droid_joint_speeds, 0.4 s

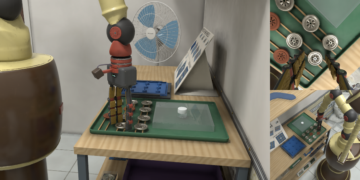R joints 24 11 47 104 0 17 -55, 420 -172 32, 0 -1 -100, 53 -85 1, 57. Torso joints 257. Camera 394 -990 388, 8 95 -30, 100 -8 0

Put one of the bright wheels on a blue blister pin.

[0.00, 0.00, 0.00, 0.00, 0.00, 0.01, 0.00, 0.75, 0.000]
